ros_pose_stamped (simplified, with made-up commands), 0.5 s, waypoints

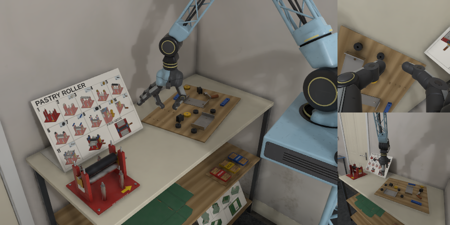R 672 33 995, 3 3 -100, 87 49 4, 33, tips 0 -29 176, 30 124 157, 0 27 178, -30 125 157. Camera -66 1014 1707, 51 -68 -52, -80 -60 -1
pose: {position: {x: 0.6715, y: 0.0325, z: 0.9953}, orientation: {x: 0.503, y: 0.864, z: 0.020, w: 0.005}}
gripper: {position: 0.0326}
thumb: {thumb_x: 0.0000, thumb_y: -0.0288, thumb_z: 0.1757}
index: {index_x: 0.0303, index_y: 0.1243, index_z: 0.1571}
middle: {middle_x: 0.0000, middle_y: 0.0271, middle_z: 0.1778}
ring: {ring_x: -0.0303, ring_y: 0.1246, ring_z: 0.1568}

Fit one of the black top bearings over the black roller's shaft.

pose: {position: {x: 0.6747, y: -0.0753, z: 0.9240}, orientation: {x: 0.744, y: 0.668, z: 0.018, w: 0.018}}
gripper: {position: 0.0334}
thumb: {thumb_x: 0.0000, thumb_y: -0.0290, thumb_z: 0.1757}
index: {index_x: 0.0303, index_y: 0.1240, index_z: 0.1570}
middle: {middle_x: 0.0000, middle_y: 0.0275, middle_z: 0.1779}
ring: {ring_x: -0.0303, ring_y: 0.1254, ring_z: 0.1570}
